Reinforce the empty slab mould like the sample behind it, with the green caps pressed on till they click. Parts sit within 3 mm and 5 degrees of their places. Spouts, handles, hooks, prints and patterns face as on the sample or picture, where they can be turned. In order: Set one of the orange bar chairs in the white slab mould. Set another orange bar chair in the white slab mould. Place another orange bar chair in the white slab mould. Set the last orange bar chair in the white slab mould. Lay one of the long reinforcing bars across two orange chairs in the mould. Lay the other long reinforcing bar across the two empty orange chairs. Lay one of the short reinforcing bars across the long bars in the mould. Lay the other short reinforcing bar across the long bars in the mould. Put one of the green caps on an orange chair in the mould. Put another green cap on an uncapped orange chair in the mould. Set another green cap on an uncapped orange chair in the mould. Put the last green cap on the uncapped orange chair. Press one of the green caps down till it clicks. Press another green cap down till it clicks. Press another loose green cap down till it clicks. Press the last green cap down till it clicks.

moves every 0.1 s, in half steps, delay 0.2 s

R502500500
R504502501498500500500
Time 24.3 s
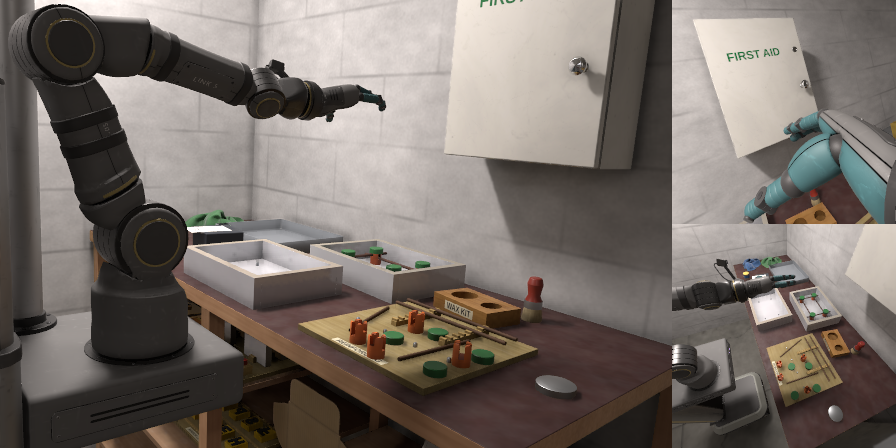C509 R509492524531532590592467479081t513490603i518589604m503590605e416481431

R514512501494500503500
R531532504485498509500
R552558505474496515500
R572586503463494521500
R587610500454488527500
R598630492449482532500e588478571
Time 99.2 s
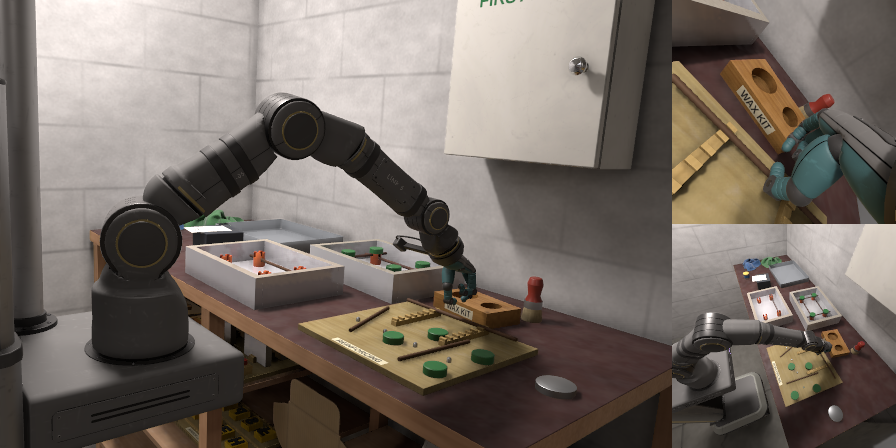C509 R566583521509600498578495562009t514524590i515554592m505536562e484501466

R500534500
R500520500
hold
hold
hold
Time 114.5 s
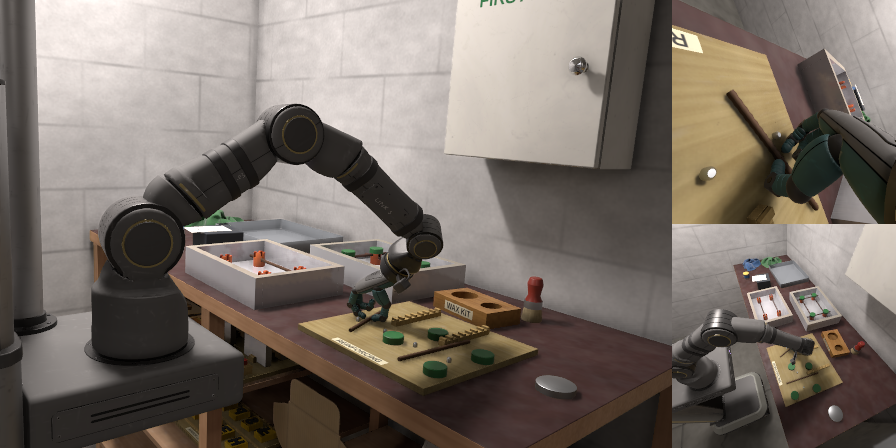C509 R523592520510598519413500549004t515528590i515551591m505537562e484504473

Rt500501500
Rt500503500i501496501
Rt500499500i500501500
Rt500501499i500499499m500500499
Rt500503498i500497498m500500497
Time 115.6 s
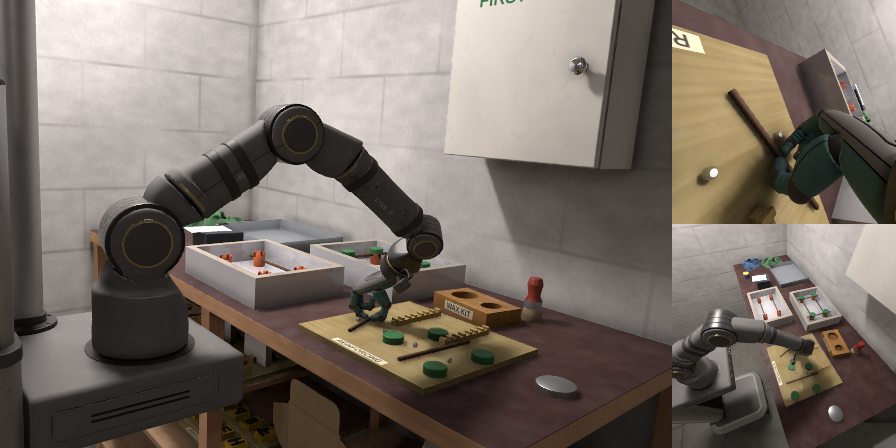C509 R523593520510598519413500549000t515530590i516546591m506537558e484504473

Re497500507
R500492500m500500498
R500480500
R500464500t500502499i500498499
R500448500t500501500i500499500m500500501
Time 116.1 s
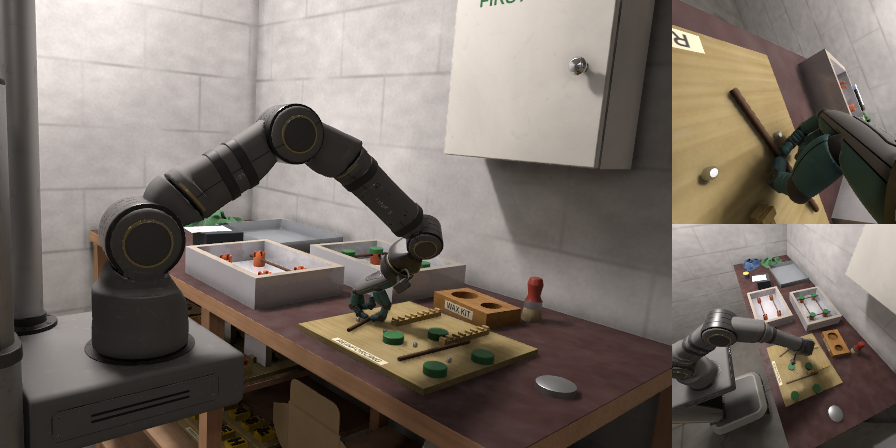C509 R523593520510598518413500549000t515530590i516546591m506537555e483504473

R497430505m500500502
R492414510
R478398524500504502500t500502499i501498499m500500502
R465392539500506502500t500502499i501498499m500500501
R444398561502510502500t500501501i500499501m500500506
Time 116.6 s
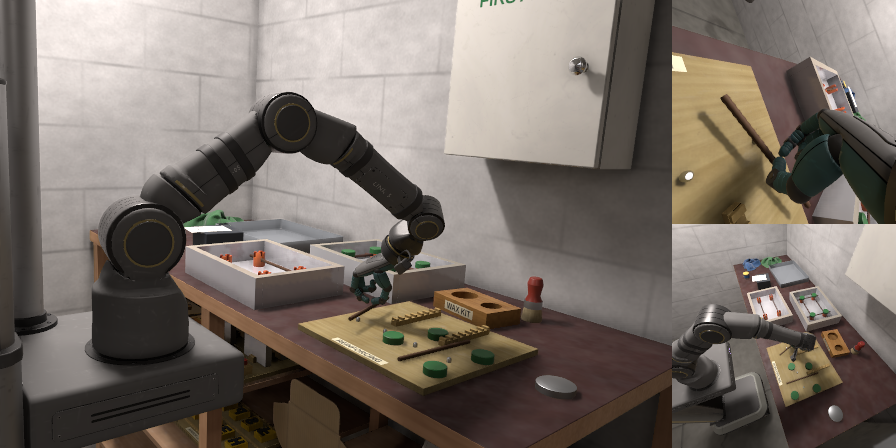C509 R523582521510598519413500549000t515530590i516546591m506537556e480499472

R429414578502512502500t500504501i500497501
R416438593503514504500
R407458603503514504500t499504500
R402476608503514504500t500501499i500498499
R416488593503512504500t500502498i500497498m500500498
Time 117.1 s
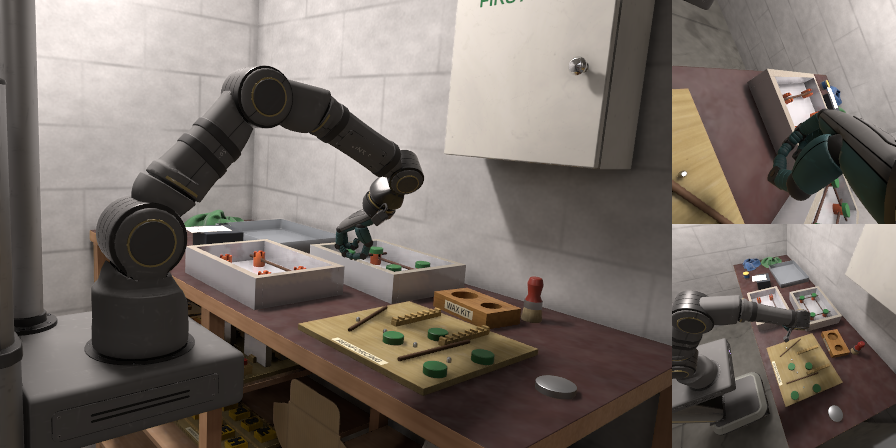C509 R512564533511598519416499554000t515533591i516543592m506537562e470491471

R444496559m500500497
R473498529
Rm500500498
Rm500500498
hold
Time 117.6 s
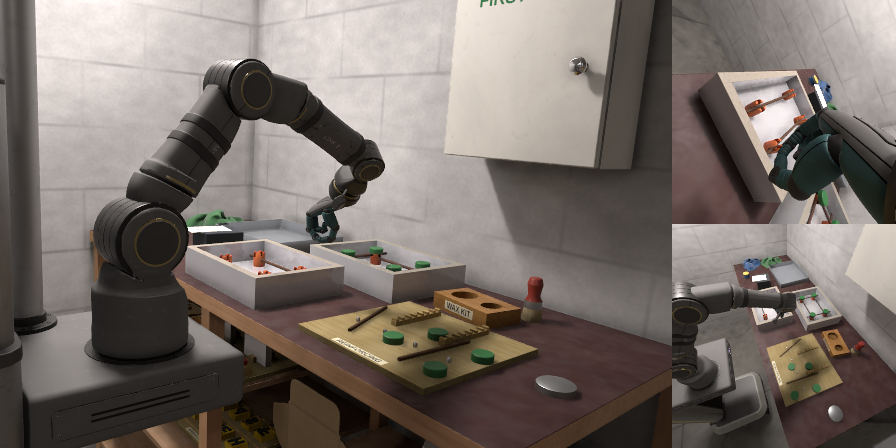C509 R497561549510598519420497560000t515534590i516543592m506537559e464488474

hold
R510500488t500501499i500499499
R522500476498498500500t500496500i499505500m499500502
R544502451496496501500t500491501i499511500m500499503
R564506429493492503500t500491502i499511500m500499503
R581510410489488504500t500494500m500500503
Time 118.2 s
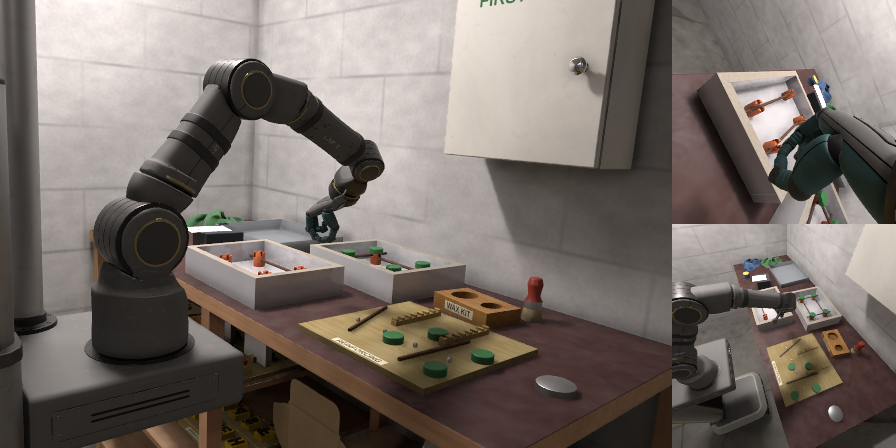C509 R498561548510598519420496560000t515533590i516544591m506537558e464488474

R591516398487486505500
R591530400485484505500
R583550409487486505500
R566574429487486505500
R547592446489488504500
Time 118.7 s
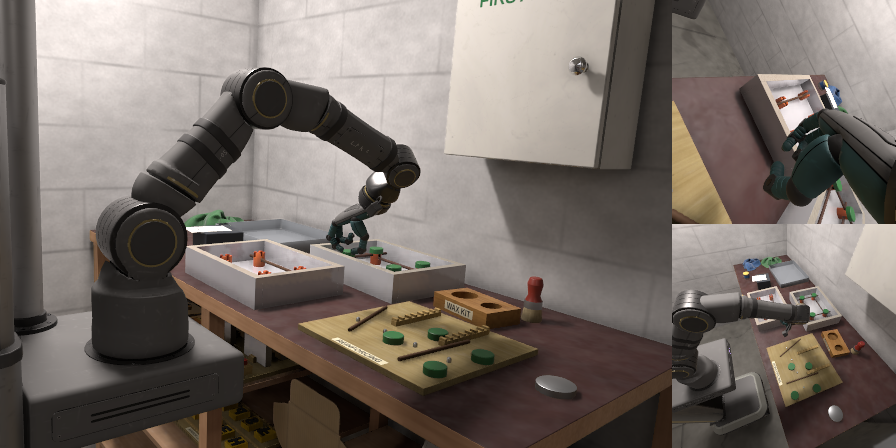C509 R513563531507599513416498554009t515525590i515555591m505537562e472492472

R528592466
R515580481
R507552493
R502528498
R502510500
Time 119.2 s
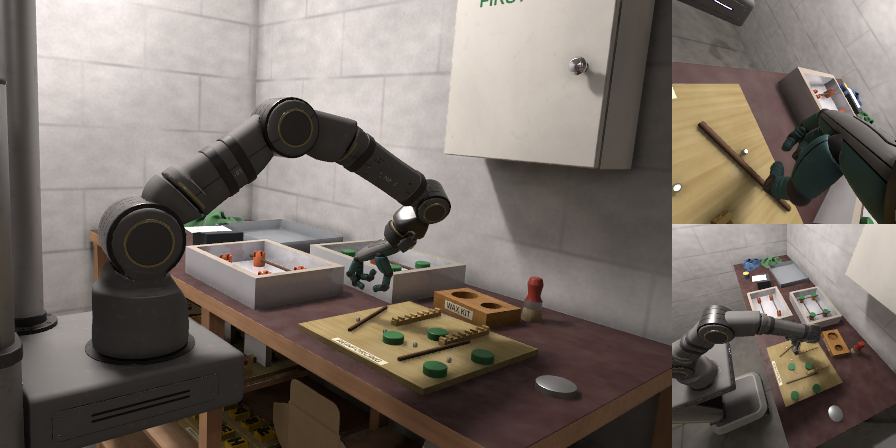C509 R522579521503600507412499548009t515525590i515555591m505537562e482502473

hold
hold
R500516500
R500532500498498500500
R500544500
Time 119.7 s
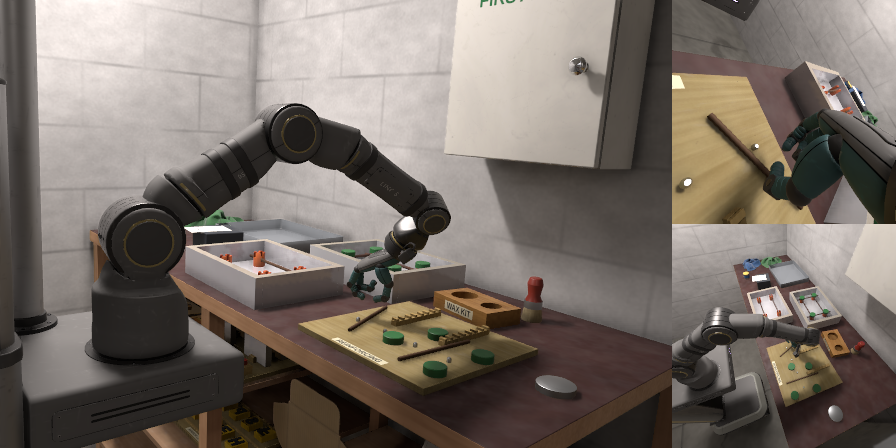C509 R522583520503600507412500548009t515525590i515555591m505537562e483504474

R500544500
R500538500
R500532500
R500522500
hold
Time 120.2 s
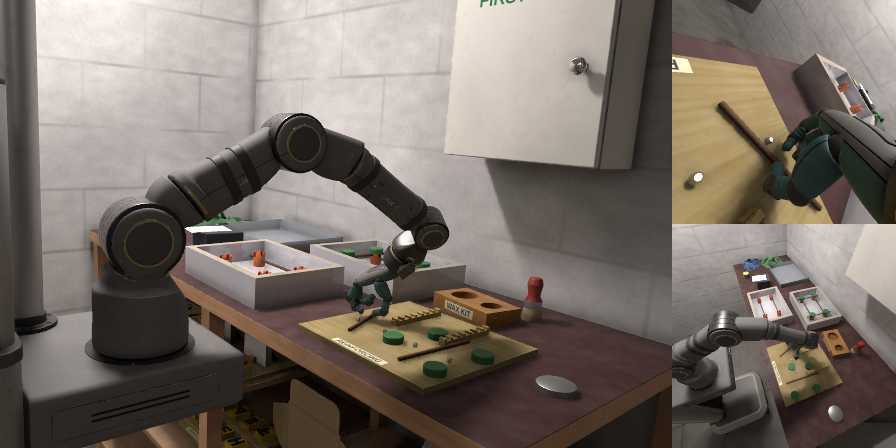C509 R522591520503600506412500547009t515525590i515555591m505537562e485507475

hold
hold
Rt500505500i500496501
hold
Ri500496501
Ri500496500
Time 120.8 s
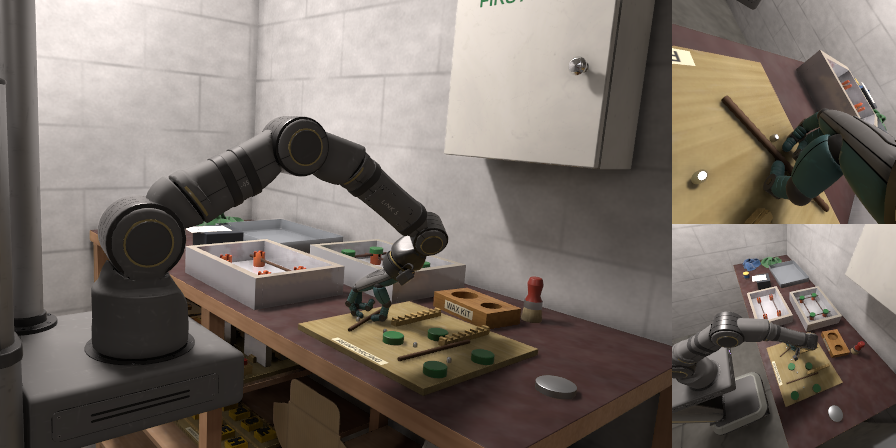C509 R522593521503600506412500547006t515527590i515553591m505537562e485508475

Ri500496500
Rt500502500i501496500
Rt500503500i500496501
Rt500499500i500500501
Rt500501499i500499499m500500499
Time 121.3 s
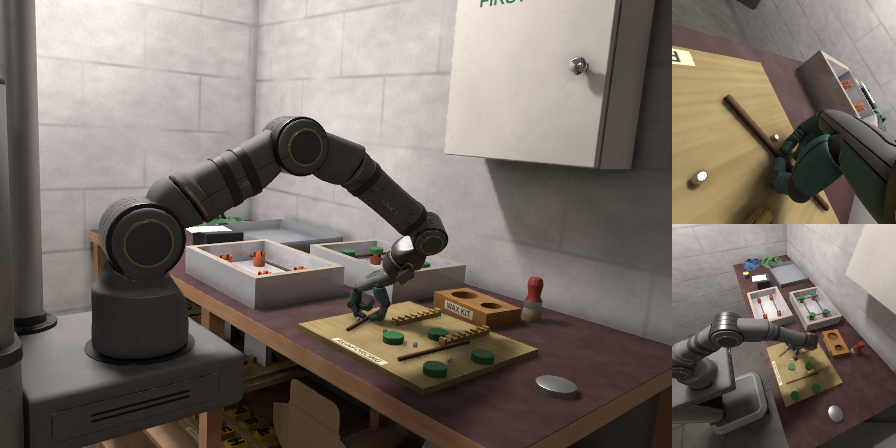C509 R522593521503600506412500547000t515530590i516548591m505537562e485508475

Rt501503498i501498498m500500497
hold
Rt500504498i500497499m500500497
Rt500503499m500500497
hold
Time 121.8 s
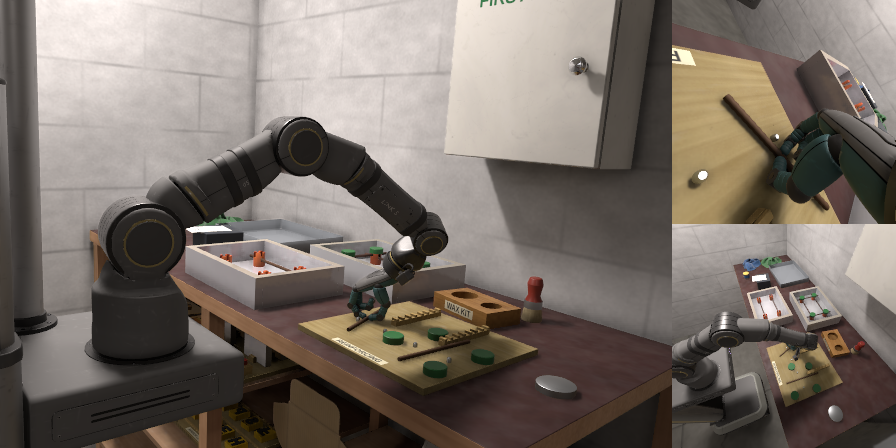C509 R522593521503600506412500547000t515531590i516547590m505537559e485508475

Rm500500497
hold
Ri501497499m500500498
R502492500e493496505
R502486500m500501498
R500478500
R500472500
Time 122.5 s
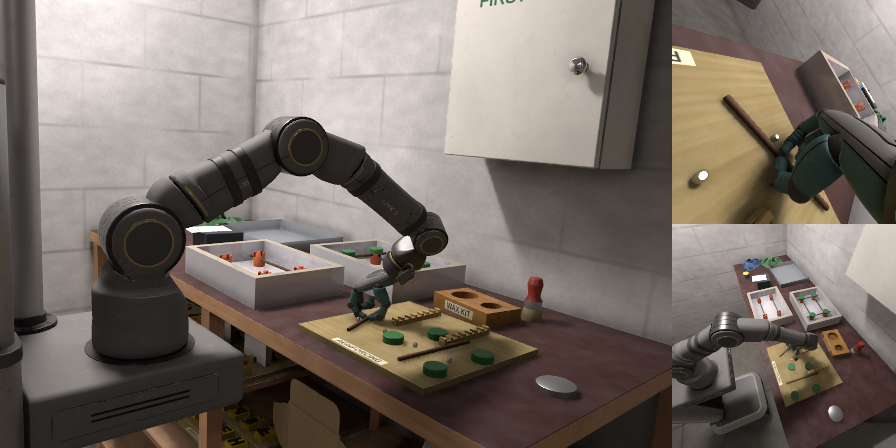C509 R522593521503600506412500547000t515531590i516547591m505537555e485508475

R500464498
R500452500
R498432500
R495416505
R483400519500502500500
